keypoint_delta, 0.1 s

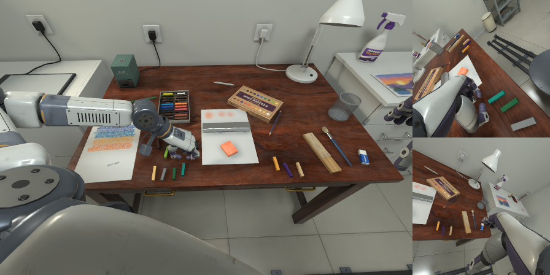R 337 244 196, 0 100 0, 47 0 88, 96, tips 15 -12 123, 21 106 124, 4 106 125, -13 107 122, -28 104 102. L -79 549 344, -7 100 0, -100 -7 2, 6, tips 18 -32 107, 18 -62 108, 6 -43 74, -9 -41 66, -22 -39 59. Base. Camera 1325, 0 78 63, 100 0 0

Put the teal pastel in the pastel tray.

R500500500 L499504493496500500504500500t500500500i500500500m500500500l501500500 B500500500
